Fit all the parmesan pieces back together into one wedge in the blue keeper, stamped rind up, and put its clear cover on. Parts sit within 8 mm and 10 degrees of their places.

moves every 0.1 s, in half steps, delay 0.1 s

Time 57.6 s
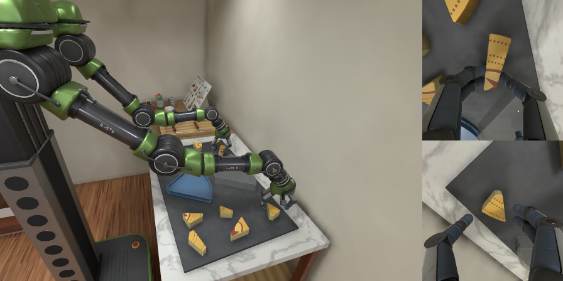C530 R571659399502599513401500514069t500456646i512543647m488543647e467591384 L521662506500600500599500486020t500519645i512482647m488481647e418606492

L450442427500522500500
L430454396500532500500
L417468376500538500500
L410478367500542500500
L410484364499546502500
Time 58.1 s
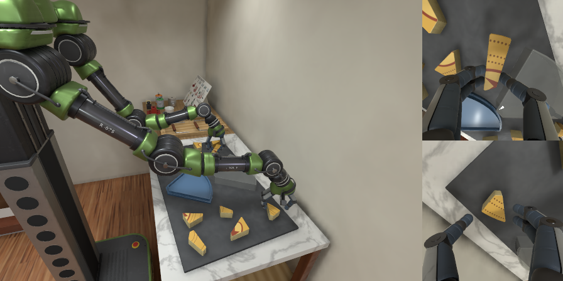C530 R571659399502599513401500514069t500456646i512543647m488543647e467591384 L510653488501600500595499468020t500519645i512482647m488481647e409612486

L410490364499548502500
L412494368499548502500
L414498372499546502500
L423502387500542500500
L434508404500536500500
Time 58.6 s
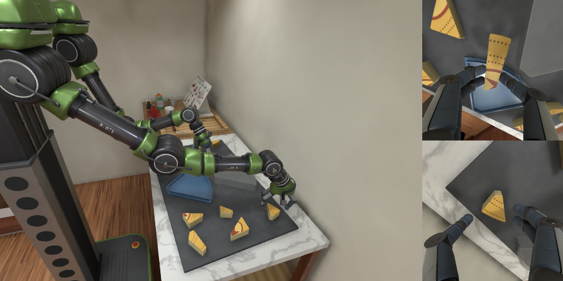C530 R571659399502599513401500514069t500456646i512543647m488543647e467591384 L492651461500600500579500439020t500519645i512482647m488481647e396619479

L449512425499528502500
L461514446499522502500
L475510465499514502500
L483506479498510499500
hold
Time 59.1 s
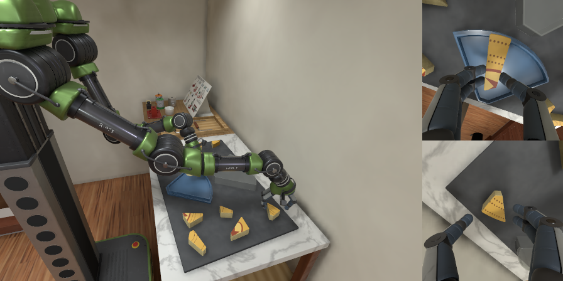C530 R571659399502599513401500514069t500456646i512543647m488543647e467591384 L484654448500600500567500426020t500519645i512482647m488481647e390621476

hold
hold
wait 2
R494498501t500505500i500495500m500495500 L497500501
R493502503 L497500501503504499500
R493506503t500505500 L497504501503506499500
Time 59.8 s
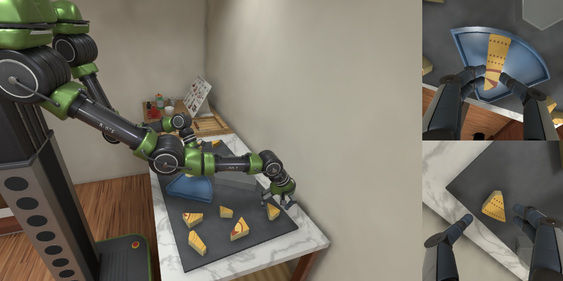C530 R571659399502599513401500514068t500457646i512542647m488542647e467591384 L483654447500600500566499425020t500519645i512482647m488481647e389621476

R493508503t500501500i500499500m500499500 L498506499t500492498i500509497m500509497
R494510501t500507499i500495499m500495499 L498510499
R497510501t500502500i500497500m500497500 L497512501
R497510501t500507499i500495499m500495499 L497512501
R497508501t500499500i500500501m500500501 L496512502
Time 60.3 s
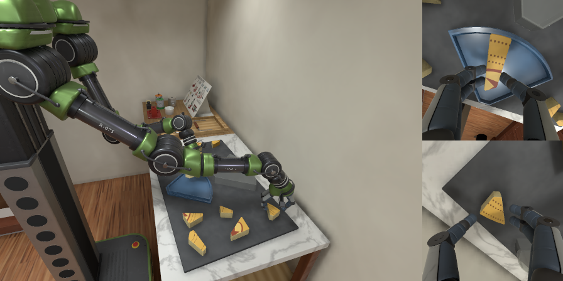C530 R571662399502599513401500514054t500464645i512536646m488536646e467591384 L483656447501600501564500423020t500519645i512482647m488481646e389621476

R494510501i500501500m500501500 L497512501
R494510501i500501500m500501500 L497512501
R496510502 L497512501
R497510501 L497512501
L497512501
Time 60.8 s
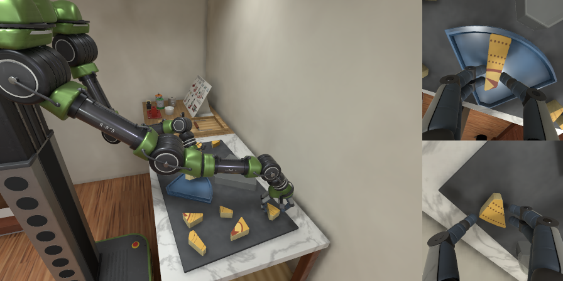C530 R571664399502599513401500514055t500464645i512535646m488535646e468590384 L483659447501600501564500423020t500519645i512482647m488481646e388621476

R497502501 L497512501
L497512501
L497512501
L499512502
L499512502
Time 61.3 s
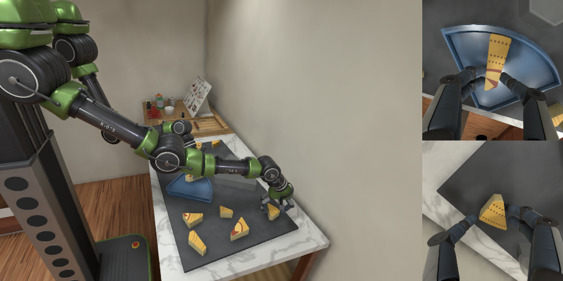C530 R571665399502599513401500514055t500464645i512535646m488535646e468589384 L483662447500600501564500423020t500519645i512482647m488481646e387622476

L498510503
hold
hold
Lt500491497i500507497m500507498
R497498501 L497502501
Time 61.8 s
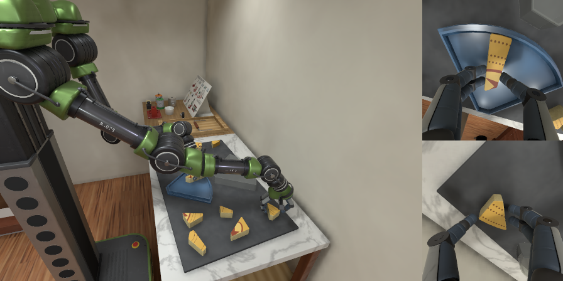C530 R571665399502599513401500514055t500464645i512535646m488535646e468589384 L483663447501600501564500423020t500519645i512483646m488481646e387622476

hold
Rt500504500i500496500m500496500 Lt500493498i500506498m500505499
R497500501t500505500i500495500m500495500 Lt500498500i500502500m500502500
R497500501500498500500 Lt500501500i500499500m500499500
R497500501t500505500i500495500m500495500 Lt500502500i500498500m500498500
Rt500505500i500495500m500495500 Lt500503500i500497500m500497500
Ri500495500m500500501 Lt500504500i500496500m500496500
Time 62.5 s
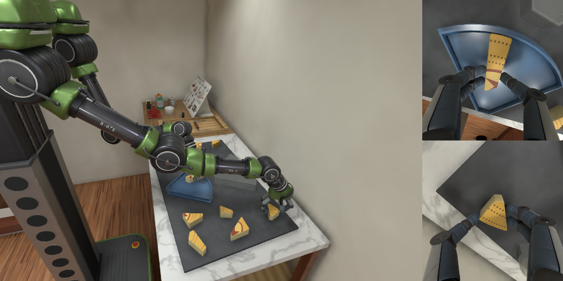C530 R571666399502599513401500513045t500468645i512531646m488531646e469589384 L483663447501600501564500423023t500521646i512481646m488480647e387622476

Rt500499500i500499500 L497496501t500512500i500488500m500488500
Rt500503499i500498499m500496499 L497494501t500515500i500485500m500486500
Rt500507498i500495499m500492498 L499488504m500488500
Rt500511498i500493499m500491498 L504470519
Rt500510498i500493499 L512454544
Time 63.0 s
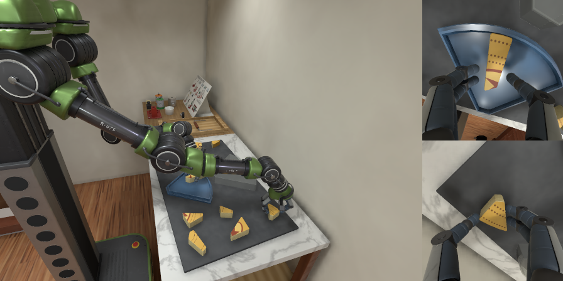C530 R571666399502599513401500513042t500470645i512528646m488530647e469589384 L483663447501600501564500423051t500535646i512467646m488467647e387622476

Rt500510498 L524456580500502500500
R497496501i500492498 L533468613500504500500
R496484502 L541484635500506500500
R493468503500502500500 L544494644500506500500
R480450506500508500500 L545500650500506500500
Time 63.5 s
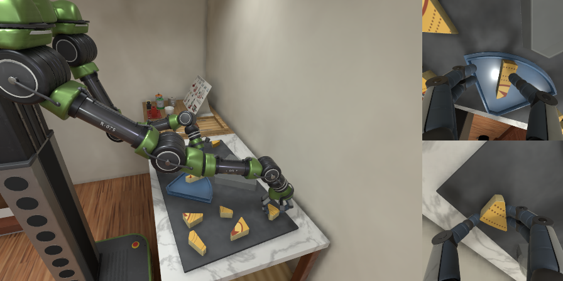C530 R571666399502599513401500513041t500471645i512528646m488530647e469589384 L489656463501600501563500422056t500537646i512464646m488464647e392620480

R459438511500516500500 L545502650500508500500
R424442522500528500500 L545504650500508500500
R392452529500540500500 L544504648500510500500
R368468537499550502500 L544504648500510500500
R359480539499554502500 L545504647500512500500
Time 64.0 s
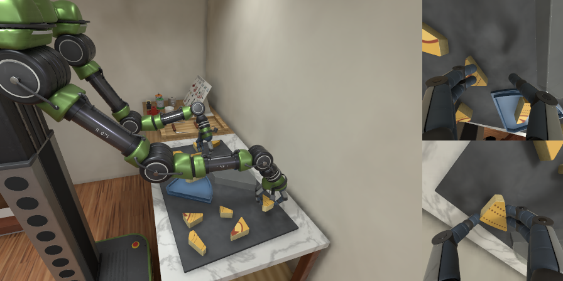C530 R561656402504599513403500526041t500471645i512528646m488530647e456602386 L499657493500600500559500419056t500537646i512464646m488464647e404615490

R355486541499556502500 L544504644501512498500
R355490541500554500500 L542504636501512498500
R355492541500554500500 L538504621501512498500
R357492540499552502500 L530502604500510500500
R361494540499550502500 L524502580500508500500
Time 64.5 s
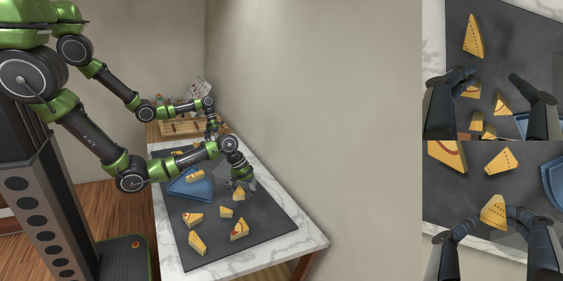C530 R533653411508599511420500560041t500471645i512528646m488530647e434616388 L508659522500600500551500414056t500537646i512464646m488464647e418603504

R368496537499546502500 L516502559502506501500
R383504533499540502500 L511500538
R398510528501534503500 L506498523503504499500
R421514522501526503500 L502498511501502498500
R440512515501518503500
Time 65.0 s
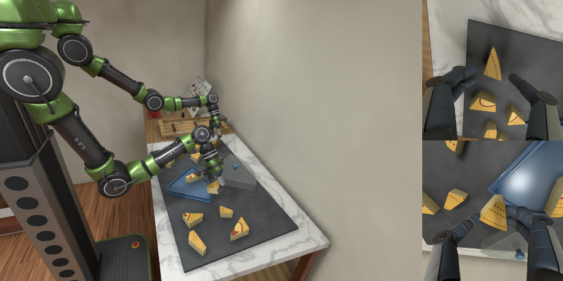C530 R508652418511599507442500582041t500471645i512528646m488530647e418621388 L512659534500600500548500412056t500537646i512464646m488464647e426592512

R462508511500512500500
R475506505
hold
hold
hold
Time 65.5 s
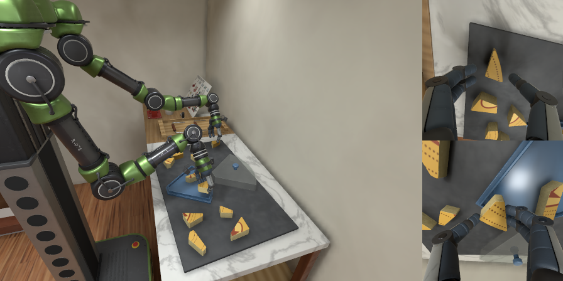C530 R499654421512599506450500587041t500471645i512528646m488530647e414622388 L512659535500600500547500412056t500537646i512464646m488464647e427592513

hold
hold
hold
R499500497 L498496496
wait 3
L497498498t500496500i500504500m500504500
R501500498499500502500 L498502496t500495500i500505500m500505500
R503502499499498502500 L496506495t500495500m500505500
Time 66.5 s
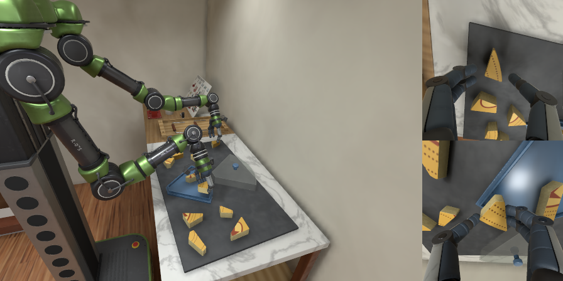C530 R500655421511599507450500587041t500471645i512528646m488530647e414622387 L512659535500600500547500412053t500536646i512466646m488465647e427592512

R503504499 L498510496t500499500i500501500m500501500
R501508498 L498512496t500495499i500503500m500504499
R498510499 L498512496t500498500i500502500m500502500
R497512498 L497512498t500496499m500503500
R497512498 L498510499t500500501i500500501m500499500
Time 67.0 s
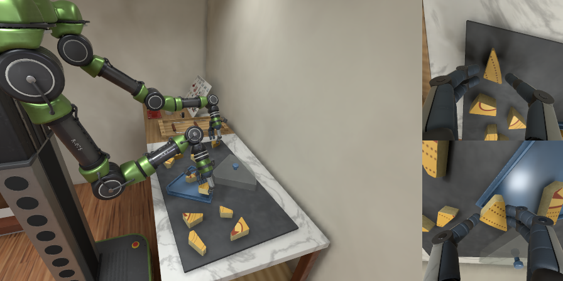C530 R500656421510599506449500586041t500471645i512528646m488530647e414622388 L512662534500600500547500412043t500531645i512470646m488470646e427592512

R498512499 L498510499i500501500m500501500
R498512499 L497512498t500501500
R498512499 L497512498i500501500
R497512498
R497512498
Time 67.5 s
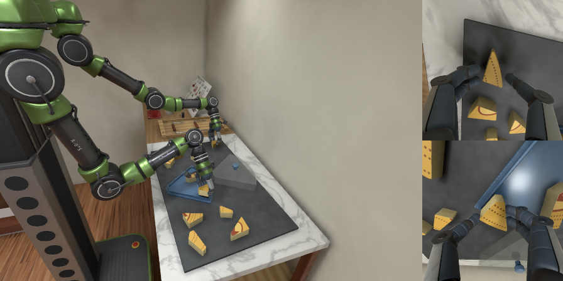C530 R500659421511599506449500586041t500471645i512528646m488530647e414623387 L512665534500600500547500412043t500531645i512471647m488471646e427591513

R497512498
R498512499
R498512499 Lm500499500
R498512499
R498512499
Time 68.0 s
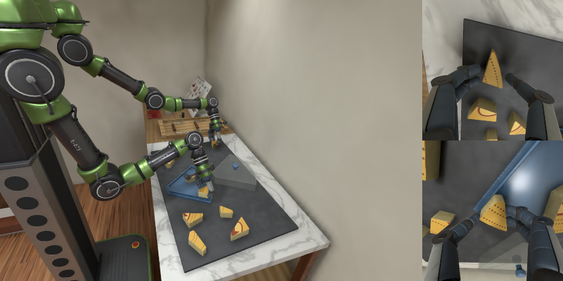C530 R500662421511599506449500586041t500471645i512528646m488530647e413623387 L512665534500600500547500412043t500531645i512471647m488471646e427591513

R497512498
hold
hold
hold
Rt500505499i500496499m500496499 L498500499499498502500t500496500i500505500m500505500
R499500497t500500501i500500501m500499500 L498500499499496502500
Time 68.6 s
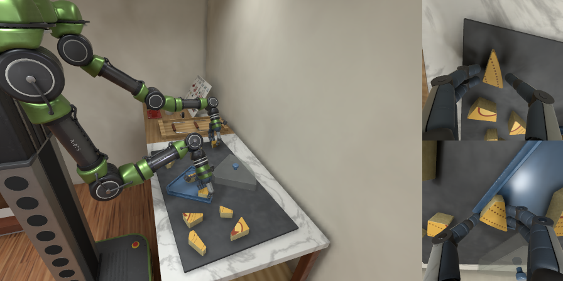C530 R500664421511599506449500586041t500471645i512528646m488530647e413623387 L512665534500600500547500412043t500531645i512471647m488470646e427591513

Rt500498500i500501500m500502500 L498500499t500496500i500505500
Rt500497500i500503500m500503500 Lt500496500i500505500m500505500
Rt500496500i500504500m500504500 Lt500496500i500505500m500505500
R498498499t500492500i500509500m500507500 Lt500496500i500505500
R498494499t500485500i500516500m500515500 Lt500501500i500505500m500499500
